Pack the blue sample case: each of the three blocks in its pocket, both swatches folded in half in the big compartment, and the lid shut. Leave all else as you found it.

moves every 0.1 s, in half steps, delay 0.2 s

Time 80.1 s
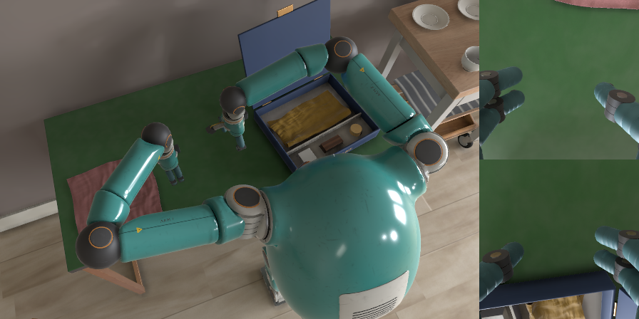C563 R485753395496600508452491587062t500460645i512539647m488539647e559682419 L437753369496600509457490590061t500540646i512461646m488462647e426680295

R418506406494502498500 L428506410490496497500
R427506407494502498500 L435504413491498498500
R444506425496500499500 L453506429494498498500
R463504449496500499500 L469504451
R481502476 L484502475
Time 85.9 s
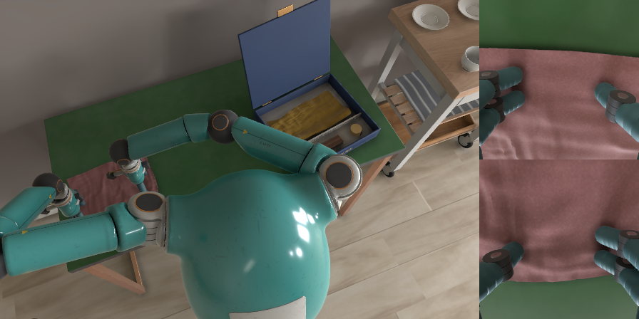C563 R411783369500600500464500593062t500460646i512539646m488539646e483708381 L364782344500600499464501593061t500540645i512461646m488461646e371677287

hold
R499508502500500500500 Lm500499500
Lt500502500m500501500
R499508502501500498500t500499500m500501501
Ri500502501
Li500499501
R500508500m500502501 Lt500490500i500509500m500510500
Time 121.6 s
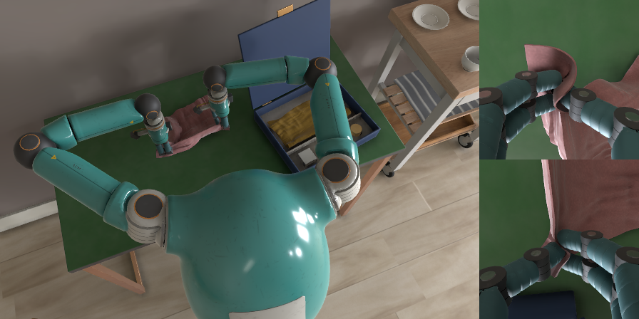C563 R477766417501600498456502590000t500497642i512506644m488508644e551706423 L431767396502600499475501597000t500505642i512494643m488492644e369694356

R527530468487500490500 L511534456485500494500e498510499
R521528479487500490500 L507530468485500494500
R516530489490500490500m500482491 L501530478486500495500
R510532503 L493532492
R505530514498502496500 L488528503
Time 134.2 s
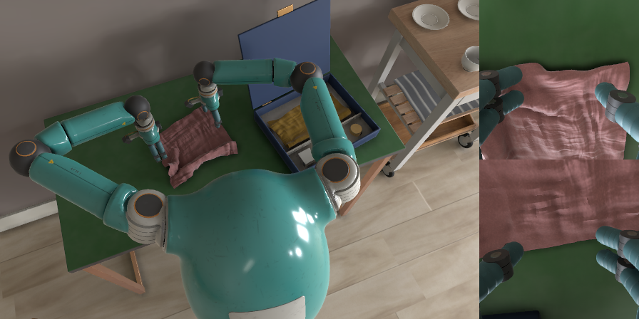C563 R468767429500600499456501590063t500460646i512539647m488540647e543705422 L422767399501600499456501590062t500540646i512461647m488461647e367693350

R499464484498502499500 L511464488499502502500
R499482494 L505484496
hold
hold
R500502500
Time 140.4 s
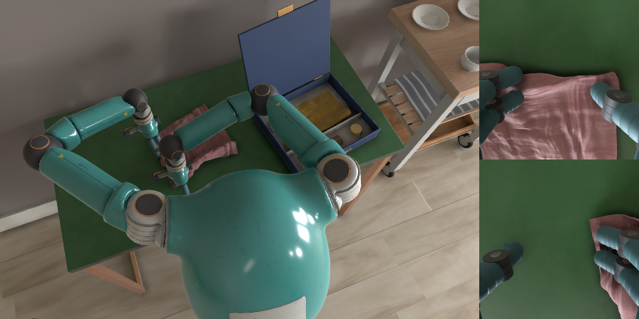C563 R445781363498599483455514588062t500460646i512539647m488539646e511718410 L417781409506599489455512589057t500535645i512461647m488461647e370702359

L473504529t500511501
R500498500 L475504526t500512501
R500478500 L482496517t500512500
R502452504 L491484506t500512500
R517428520500500500500e518450516 L498470499
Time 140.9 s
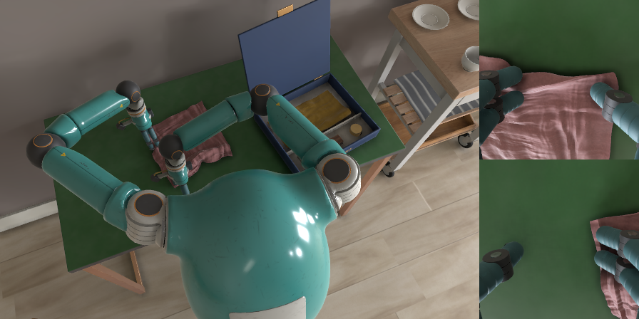C563 R445781363498599483455514588063t500460646i512539647m488540646e511718410 L411781416506599489455513588059t500537645i512461647m488461647e371703360

R537418538503498500500m500499500e538444526 L505458494502500501500t500497500i500502499m500502500
R559434562506496499500 L512450484503498502500t500486499i500507499m500507499
R574460581508496499500 L518450473503498502500t500495500i500500499m500499500e491468478
R576472595510496497500 L523452463505496504500t500498500i500503500m500503500e493464477
R570476600510496497500 L529456455506494505500i500496500m500496500
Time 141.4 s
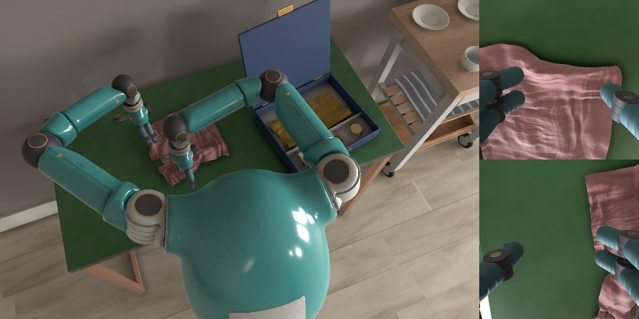C563 R455763374498599486453512588062t500460646i512539647m488539647e525706417 L412771414505599491454511588058t500539645i512464646m488464646e369697357

R556480608508496499500 L531462453506496505500
R541482614508496499500 L528464456505496504500
R523486618510496497500 L523468463505496504500m500499500
R513490612510496497500 L519476469503496502500
R507492590508498499500e513486500 L514482475502498501500
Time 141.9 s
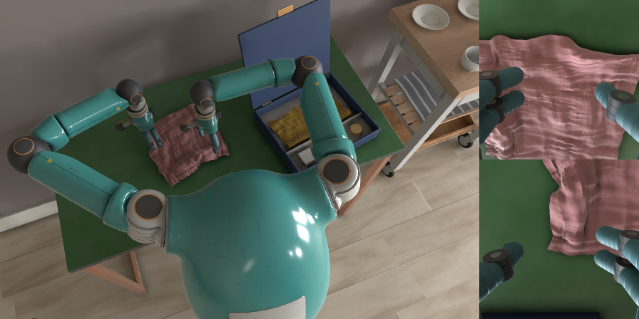C563 R469757400499600494450505587062t500460646i512539647m488539647e542702422 L419760404502600497451504587062t500540645i512461646m488461646e368691351

R506494562 L510486483502498501500
R501498531 L506492492
R500502510
hold
hold
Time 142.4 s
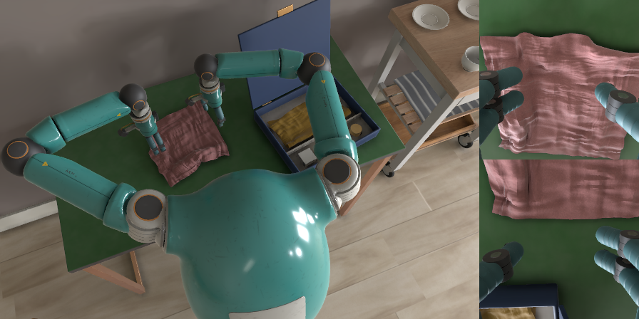C563 R471756422500600499449501586062t500460646i512539647m488539647e546700422 L422756398500600499448500586062t500540645i512461646m488461646e367688349

hold
hold
R490520503 L499520502500502500500
R481542508503502500500 L496544505500506500500
R470566513503506500500 L496566509501508498500
R465578516502508501500 L496578509501508498500
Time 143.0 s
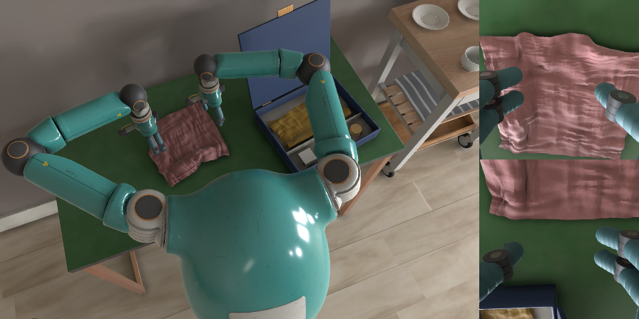C563 R470759422500600499449501586062t500460646i512539647m488539647e543702422 L422759398500600499449501586062t500540645i512461646m488461646e367690350

R473582512 L496580505
R487574508 L499570504
R496556502e491524498 L499550502
R499538502 L500534500
R500524500 L501524498e504504508
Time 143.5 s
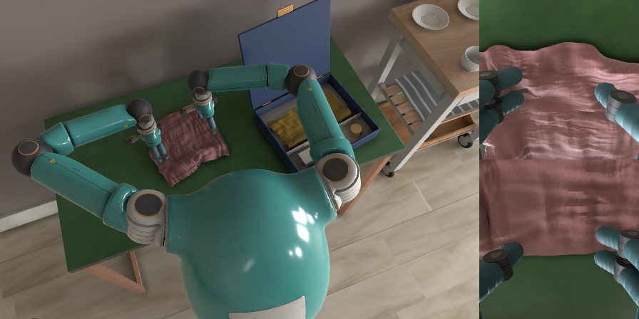C563 R463779425500600500452500588062t500460646i512539647m488539647e538713421 L421778400500600499453501588062t500540645i512461646m488461646e367699353

R500518500 L500518500e502504504
R501512498 L500510500e500504500
hold
R500508500 Li500500501
hold
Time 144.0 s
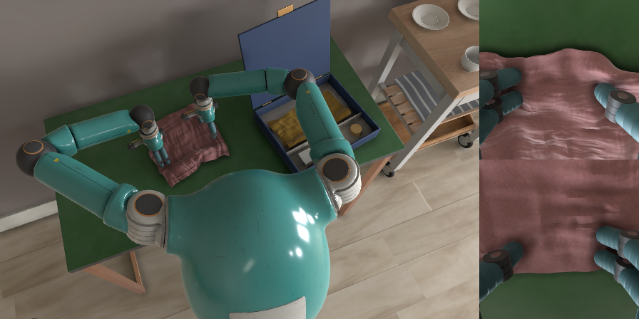C563 R463783425500600501452499588062t500460646i512539647m488539647e537714421 L421782400500600500453500588062t500540645i512461646m488461646e368700354

Ri500499500
Li500500501m500500501
R500508500498500499500 Lt500500501
hold
hold
hold
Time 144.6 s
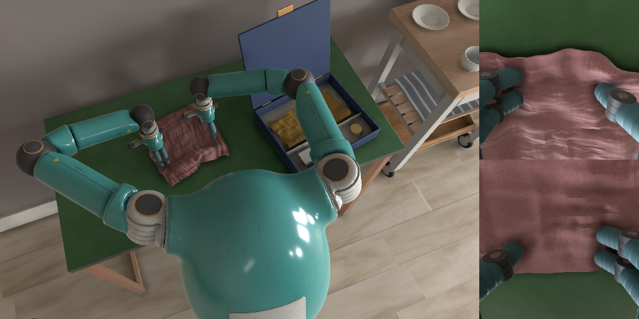C563 R463783425500600500452500588062t500460646i512539646m488539646e537715421 L421782400500600500453500588062t500540645i512461647m488461647e367700354

R500508500500500500500
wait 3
R500510500498500499500t500500499i500499501
hold
Rm500500501
Lm500499500
Rt500500501
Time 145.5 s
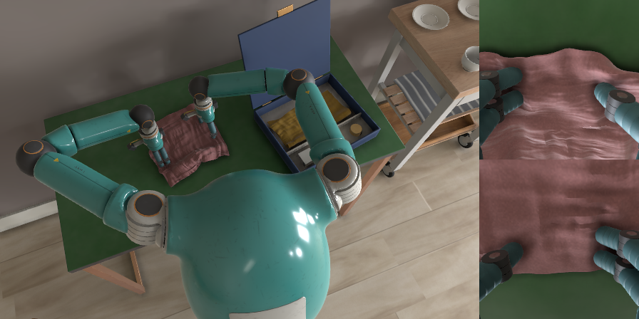C563 R463783425500600501453499588062t500460645i512538646m488538646e537715421 L421782400500600500453500588062t500540646i512461647m488461647e367700354

Lt500500499
R501510498498500499500i500500501
R501510498500500500500 Lm500499499
Ri500501500
Rm500501500
Lt500500501
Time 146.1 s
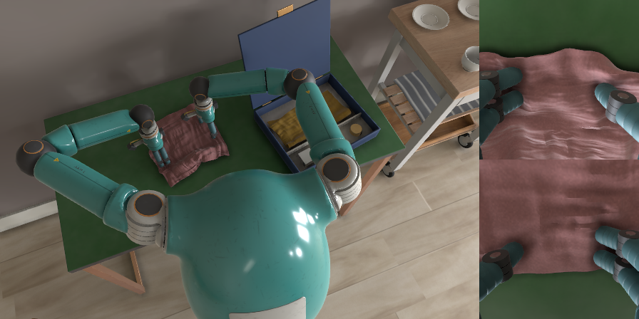C563 R463783425499600501453499588062t500460645i512539647m488539647e537714421 L421782400500600499453501588062t500540645i512461647m488461646e368700354

Lm500500501
hold
hold
Lm500501500
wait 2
R500510500498500499500
hold
Rm500501500
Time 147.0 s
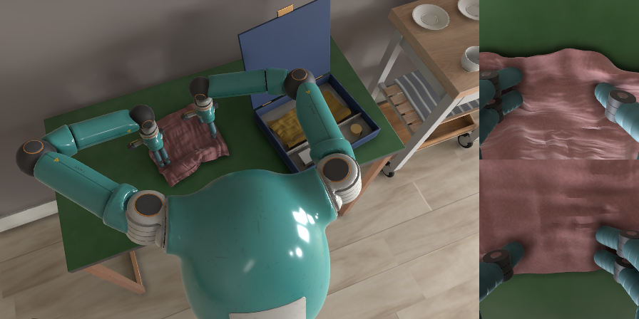C563 R463783425500600501453499588062t500460645i512539647m488539647e537715421 L421782400500600500453500588062t500540646i512461647m488461647e367700354

Rt500499500
Lm500501500
hold
Ri500501500 Lt500490500i500510500m500508500
Lt500482502i500512502m500513502
Lt500473496i500521496m500521496
Lt500472494i500522496m500521495
Rt500499501 Lt500472492i500521495m500521494
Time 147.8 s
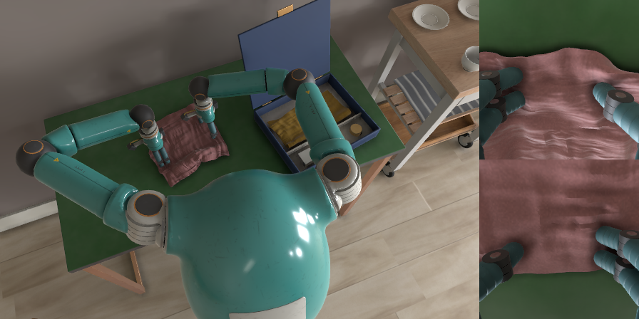C563 R463783425500600501453499588062t500460645i512539646m488539646e537715421 L421782400500600500453500588052t500535647i512463648m488468648e368700354

Lt500477493i500520493m500519493
Lt500480493i500519492m500518492
Li500517493m500517492
Li500517493
hold
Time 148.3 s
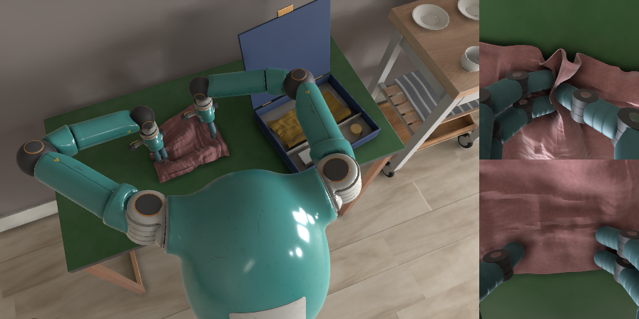C563 R463783425500600500453500588062t500460646i512539646m488539646e537715421 L421783400500600500453500588000t500505641i512489642m488491641e368700354

Lt500487494i500517492
Rt500498500 Li500518491
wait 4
Rt500509500i500491500m500491500
Rt500518501i500488502m500488502
Rt500526496i500479496m500479496
Rt500527495i500479495m500479496
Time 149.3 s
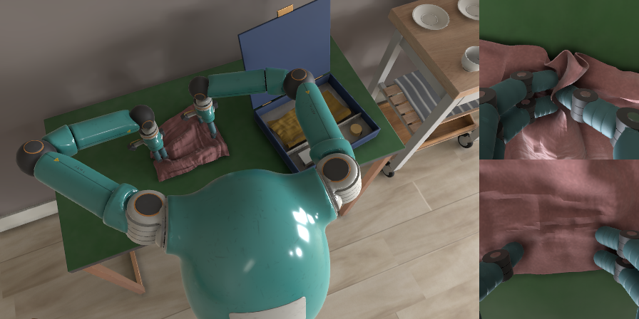C563 R463783425500600501452500588060t500461646i512537647m488538647e537714421 L421783400500600500453500588000t500506641i512491642m488493641e367700354

Rt500527493i500479494m500479495
Rt500523494i500481493m500480493
Rt500521493i500483493m500482493
Rt500516494i500484493m500483493
Ri500485493m500484493
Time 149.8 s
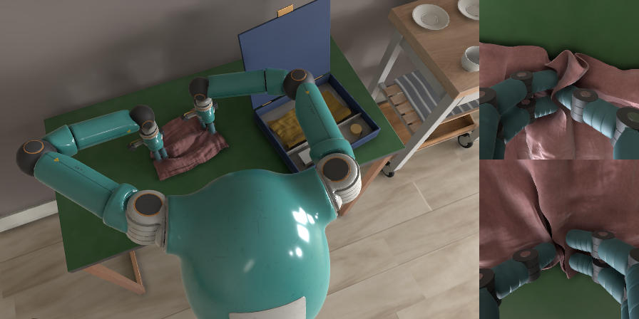C563 R463784425500600500452500588001t500492641i512509640m488511641e537715421 L421783400500600500453500588000t500506641i512491642m488493641e367700354

Rm500484493
R502504501m500483492
hold
R502502501t500499501i500511507m500506504 L500502500t500504502i500495503m500493504
R500486500t500510495i500503504m500498501 L500486500t500493497i500503500m500502501
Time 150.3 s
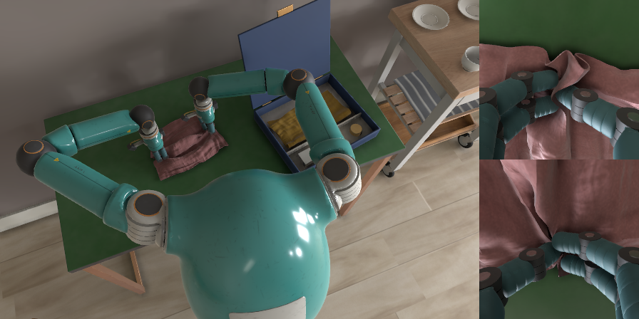C563 R463783425500600500452500588000t500493643i512502638m488508641e537715421 L421783400500600500453500588000t500506641i512491642m488493641e367700354

R500466500t500521488i500495500m500489497 L502470501t500482490i500512496m500510497
R500452500t500523486i500486494m500484493 L502456501t500478487i500517493m500516493
R498450499t500517489i500485493m500485493 L500452500
R500452497t500515491m500486494 L498454499t500480487i500517492m500517492
R500460500t500492507i500503504m500503504 L500460500t500479487i500518492
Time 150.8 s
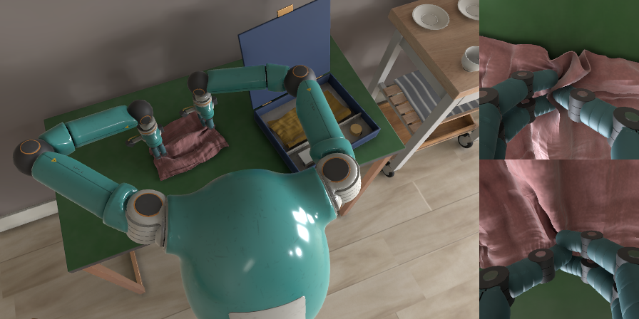C563 R463774425500600500453500588000t500502639i512505642m488506642e537710421 L421774400500600500453500588000t500503641i512491644m488492644e367697352

R502478501 L500476500
R500492500t500494505i500501503m500501503
Ri500498501m500497501
Ri500496500m500496500 Lm500518492
R500502500t500509496i500493497m500493497
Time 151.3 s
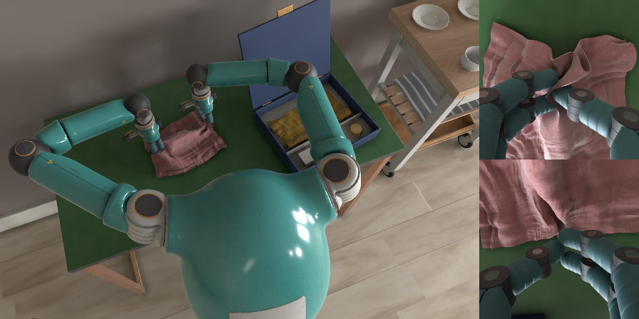C563 R463769425500600500453500588000t500495645i512507647m488508647e538707421 L422769400500600500453500588000t500503642i512491644m488492644e367694351

Rt500520488i500485492m500485492
R500504500t500520488i500485492m500485492 Lt500478486i500519491
Rt500514491i500489494m500489494 Lm500518491
Rt500507496i500494497m500494497
Rt500500499i500499500m500499500
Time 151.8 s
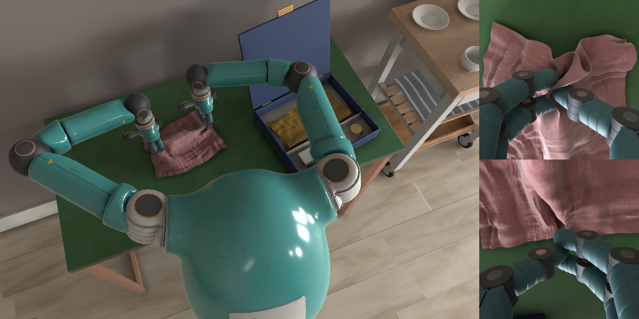C563 R463769425500600500453500588000t500499643i512504645m488504645e538707421 L421769400500600500453500588000t500503642i512491645m488492644e367694351

Rt500498501i500502501m500502501
Rt500499500
R498502499t500497501i500503501m500504501
R494504498t500486502i500513502m500513502
R491504498500502500500t500477501i500520501m500520501
R491504496t500472500i500525500m500524500
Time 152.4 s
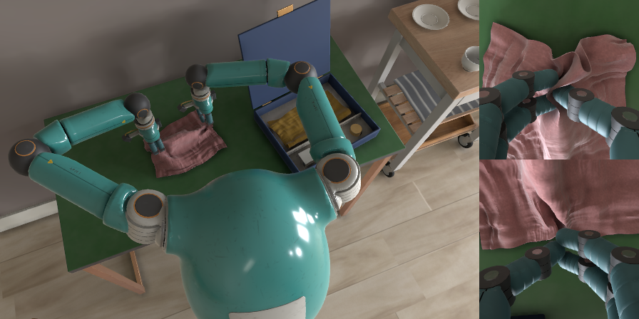C563 R462769425500600500453500588000t500493645i512509647m488509647e537708421 L422769400500600500453500588000t500503642i512491645m488492644e367694351

R491504496
R491504496t500490500
R491504496500502500500
R491504496i500501500
R491508498
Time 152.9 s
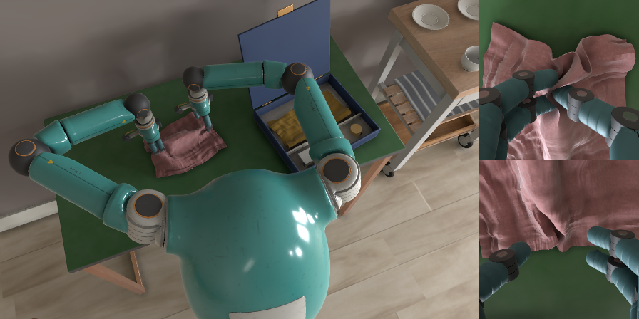C563 R460770424500600500453500588049t500466645i512533647m488532647e535708421 L422769400500600500453500588000t500503642i512491645m488492644e367694351

R491512498497502500500
R494516495
R497518498500500500500
R500520500
R500522500
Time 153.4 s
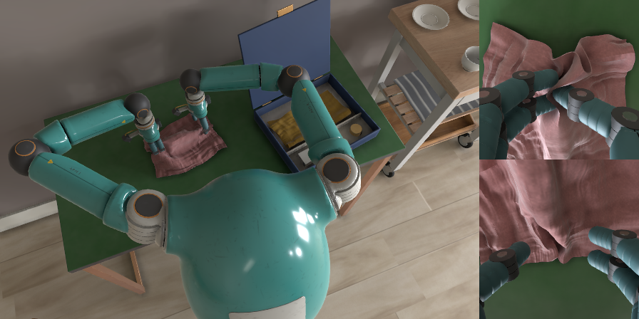C563 R458774423500600499455501589050t500466646i512533647m488533647e532710420 L421769400500600500453500588000t500503642i512491645m488492644e367694351

R500522500
R500522500
R500520500
R500520500
R500518500e499504502
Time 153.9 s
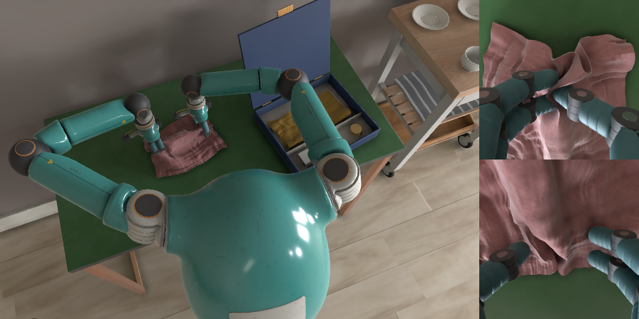C563 R458779423500600499455501589050t500466646i512533647m488533647e532714420 L422769400500600500453500588000t500503642i512491645m488492644e367694351

R500518500
R500512500
R500504500
hold
hold
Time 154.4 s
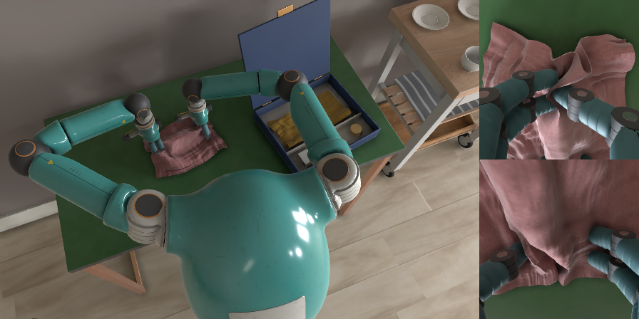C563 R458783423500600500455500589050t500466646i512533647m488533647e532715420 L422769400500600500453500588000t500503642i512491645m488492644e367695351

R500504500500500500500
R500506500
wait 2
Rt500518500i500487501m500487501
Rt500524496i500479495m500479495
Rt500526494i500479494m500479494
Rt500525491i500479493m500480492
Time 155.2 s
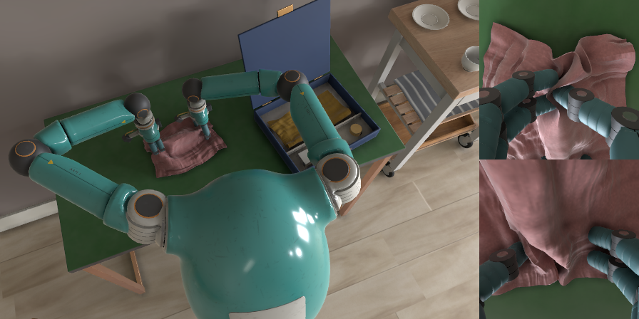C563 R458783423500600500455500589047t500467646i512532647m488531647e532715420 L422769400500600500453500588000t500503642i512491645m488492644e367695351

Rt500522492i500481492m500482492
Rt500516494i500483493m500483493
Ri500483492m500483492
Ri500483492
Ri500483491m500482491
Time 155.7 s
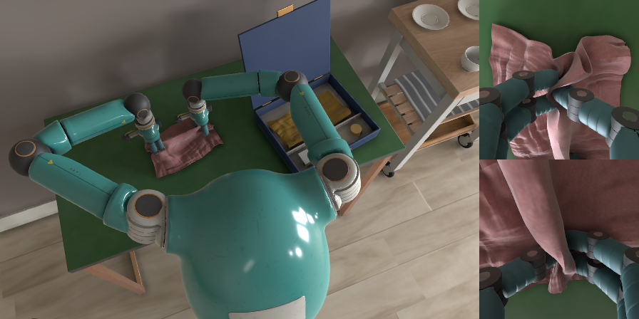C563 R458783423500600500455500589000t500494642i512509642m488510642e532715420 L421769400500600500453500588000t500503642i512491645m488492644e367695351

Ri500483491
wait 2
R500482500t500503499i500501502m500501502
R501464498t500514493i500493499m500492498
R500452500t500523486i500485494m500485494
R500452500m500483493
R500454500t500522486i500483493
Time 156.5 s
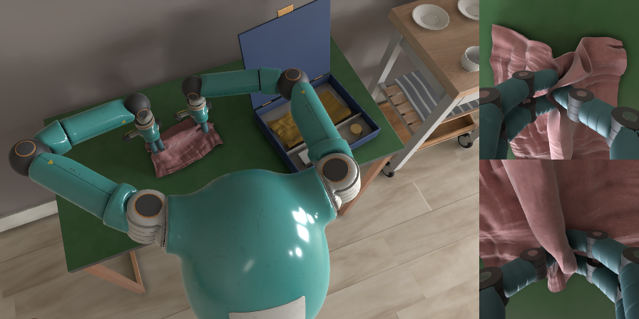C563 R458778423500600500455500589000t500494642i512510644m488511643e532713420 L422769400500600500453500588000t500503642i512491645m488492644e367695351

R500460500t500522486
R500476500
Rm500482492
Rt500523486i500483492
hold
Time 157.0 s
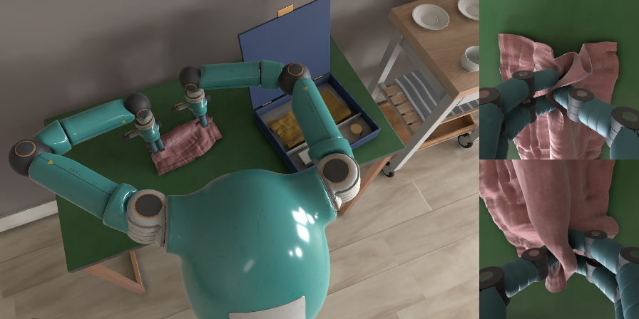C563 R458769423500600500455500589000t500495643i512509644m488511644e533708420 L421769400500600500453500588000t500503642i512491645m488492644e367695351

hold
hold
R500498500
Rt500523485m500481492
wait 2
R500476500 L502476501e504482501
R503448500500498500500 L503446500500498500500
R507416500500496500500e506448499 L504414501500496500500
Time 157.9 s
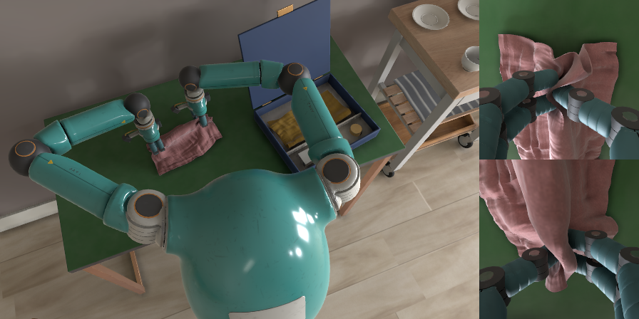C563 R458767423500600500455500589000t500495643i512509644m488511644e533707420 L422767400500600500453501588000t500503642i512491645m488492644e367693351

R513400500500494500500e511440498 L508396499499496502500
R528390496502494501500e527440501 L524388495500496503500
R553404490e548450503 L546400489502496501500
R585436484502496501500e582464507 L579432482503498502500
R607468481505496504500 L604464479505498504500
